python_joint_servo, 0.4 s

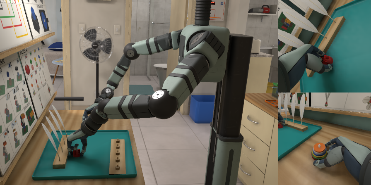R joints 79 11 -6 57 -56 9 4, 546 -116 814, -15 69 -70, 98 21 -1, 37, tips 13 6 105, 13 74 105, 5 37 63, -8 34 56. L joints 43 45 117 87 32 37 -94, 551 218 817, 1 0 -100, -99 15 -1, 16, tips 13 -19 104, 13 -60 105, 6 -37 62, -9 -34 55. Torso joints 819. Base. Camera 325 1257 1364, -1 -96 -27, -100 0 4
right.servo_j([1.383, 0.192, -0.111, 0.999, -0.983, 0.155, 0.061])
right.gripper.move(0.037)
right.move_thumb(0.013, 0.006, 0.105)
right.move_index(0.013, 0.074, 0.105)
right.move_middle(0.005, 0.037, 0.063)
right.move_ring(-0.008, 0.034, 0.056)
left.servo_j([0.749, 0.783, 2.036, 1.515, 0.565, 0.649, -1.644])
left.gripper.move(0.016)
left.move_thumb(0.013, -0.019, 0.104)
left.move_index(0.013, -0.060, 0.105)
left.move_middle(0.006, -0.037, 0.062)
left.move_ring(-0.009, -0.034, 0.055)
torso.move(0.819)
base.move(0.000, 0.000, 0.000)

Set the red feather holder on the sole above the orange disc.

right.servo_j([1.384, 0.191, -0.111, 1.000, -0.983, 0.155, 0.061])
right.gripper.move(0.027)
right.move_thumb(0.013, 0.013, 0.104)
right.move_index(0.013, 0.066, 0.105)
left.servo_j([0.749, 0.784, 2.036, 1.516, 0.565, 0.649, -1.643])
left.gripper.move(0.000)
left.move_thumb(0.013, -0.024, 0.104)
left.move_index(0.013, -0.054, 0.106)
left.move_ring(-0.008, -0.034, 0.055)
